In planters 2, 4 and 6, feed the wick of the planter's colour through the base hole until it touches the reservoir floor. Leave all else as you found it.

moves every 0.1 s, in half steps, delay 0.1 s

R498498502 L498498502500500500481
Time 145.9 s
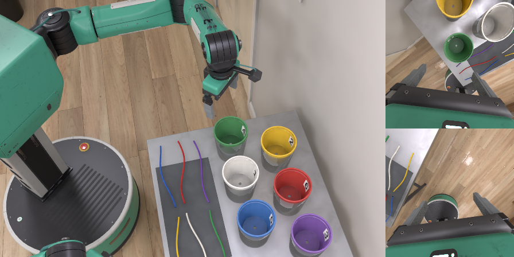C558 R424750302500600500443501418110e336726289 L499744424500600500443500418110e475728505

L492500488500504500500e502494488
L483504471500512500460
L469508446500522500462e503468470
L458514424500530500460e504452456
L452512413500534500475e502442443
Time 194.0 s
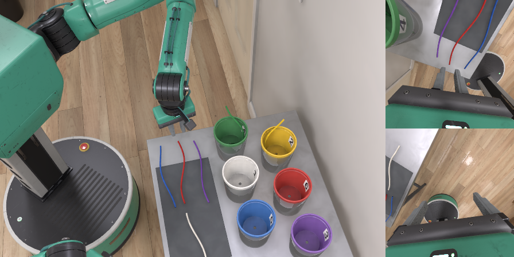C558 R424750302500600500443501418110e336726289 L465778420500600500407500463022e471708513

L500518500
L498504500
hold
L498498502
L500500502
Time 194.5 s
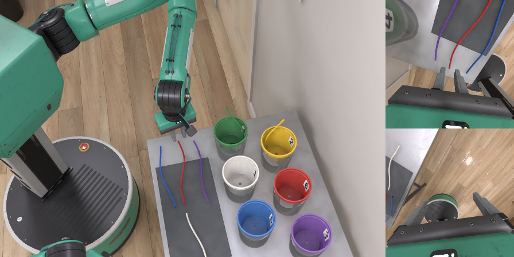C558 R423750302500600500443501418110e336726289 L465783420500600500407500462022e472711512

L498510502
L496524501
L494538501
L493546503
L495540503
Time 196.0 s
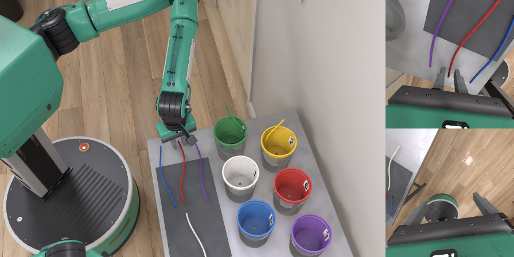C558 R423750302500600500443501418110e336726289 L464796421500600500408500462010e473716510

hold
hold
L500494500
L499472496
L500444490
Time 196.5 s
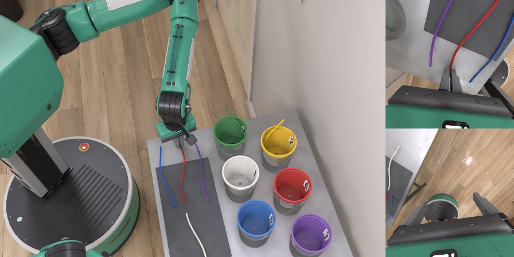C558 R423750302500600500443501418110e336726289 L464795421500600500407500462004e473716510

L499416482
L499402473e497456483
L500398464e497452469
L500402455500500502500e497454457
L501410445495500505500
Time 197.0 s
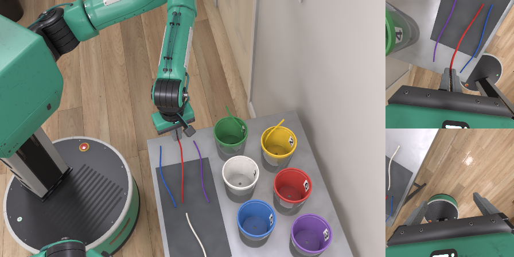C558 R423750302500600500443501418110e336726289 L464772414500600500407500462004e472707507

L500420439490502510500
L498440443483502517500
L494460450476502522500
L493472458473502526500
L495476461473502526500
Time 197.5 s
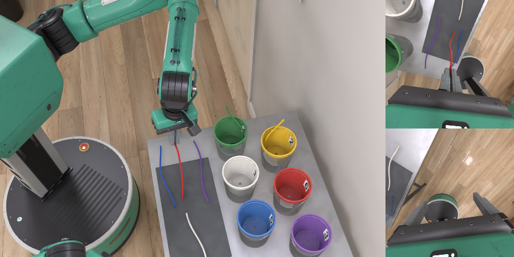C558 R423750302500600500443501418110e336726289 L464756399486598487408482465004e472703500

L494480462476502522500e506524499
L496482465478502519500e505520495
L497484469485502514500e504514487
L499488473492500509500
L498492475
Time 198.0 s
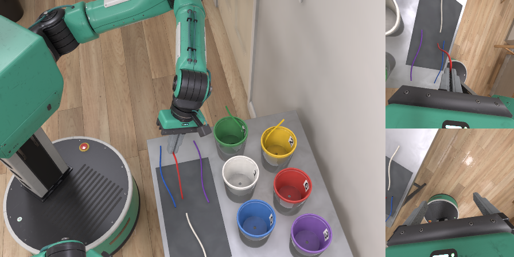C558 R423750302500600500443501418110e336726289 L463752390469590471413461472004e474708500

L498494477498500500500
L498492477
L500492478
L500492478
L499488480
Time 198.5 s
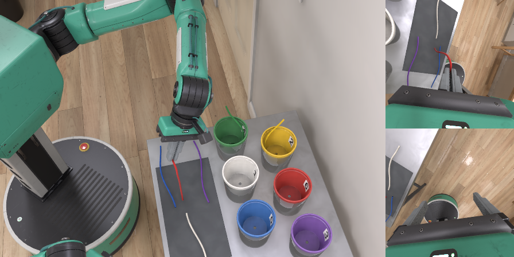C558 R423750302500600500443501418110e336726289 L463750383468590470413460472004e474708494

L498464486
L499438494e495474483
L498412500e490460486
L498398502e489456484
L498390502e487456481
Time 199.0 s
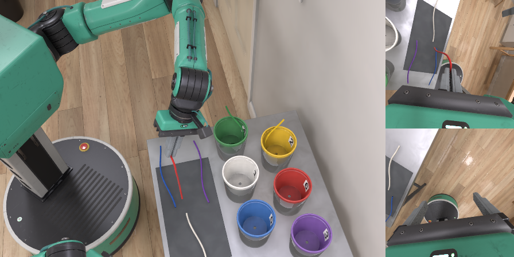C558 R423750302500600500443501418110e336726289 L463736380468590470413460472004e473703490

L498394502e485456479
L498410502e487466480
L498432502e489472482
L500462502
hold
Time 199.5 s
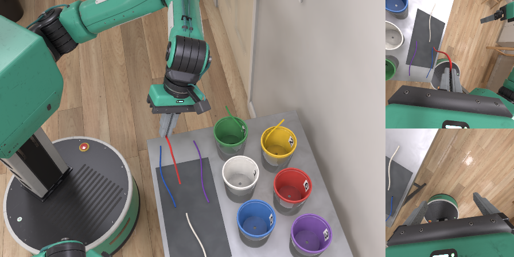C558 R423750302500600501443501418110e336726289 L463713380468590470413460472004e469692486

hold
hold
L498498502
hold
hold
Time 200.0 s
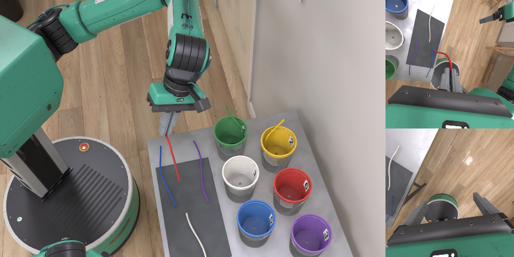C558 R423750302500600500443501418110e336726289 L463713380468590470413460472004e469691486

hold
hold
hold
hold
hold
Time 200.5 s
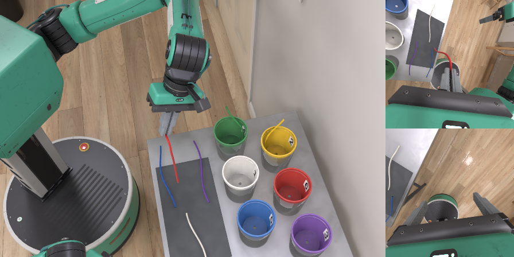C558 R423750302500600500443501418110e336726289 L463713380468590470413460472004e469691486

hold
hold
hold
hold
hold
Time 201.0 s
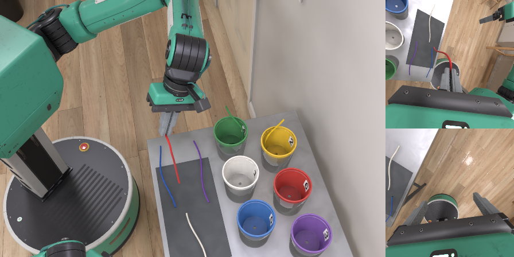C558 R423750302500600500443501418110e336726289 L463713380468590470413460472004e469691486

hold
hold
hold
hold
hold
